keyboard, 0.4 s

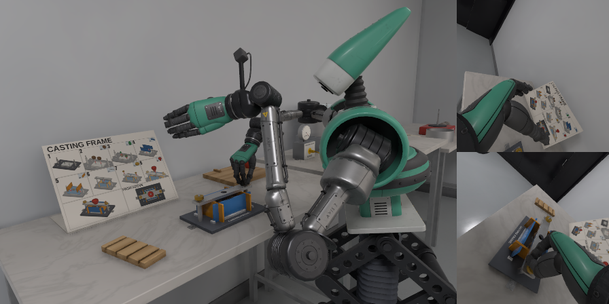R 50 356 1133, 0 100 -2, -70 -1 -71, 0, tips 23 47 119, 17 53 125, 5 57 126, -11 43 56, -22 41 51. L -101 82 839, -45 23 86, 86 -14 49, 96, tips 15 12 123, 21 -106 124, 4 -106 125, -13 -107 122, -28 -104 102. Base. Camera 455, -1 21 98, 100 4 0

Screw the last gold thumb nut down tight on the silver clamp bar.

R> r2 z39 thumb -4 -32 7 index 3 31 5 middle 1 27 5 ring 1 -2 7 little 0 -2 5
